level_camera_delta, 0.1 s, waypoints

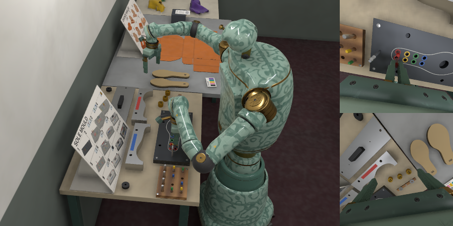R -60 1069 1803, 0 100 0, 53 0 85, 110. L 71 1187 1327, -1 100 0, 8 0 100, 9. Base. Camera 1262, 2 61 79, 100 -4 0

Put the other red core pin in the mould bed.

R500499500499501500500 L500501500500499499491 B500500500
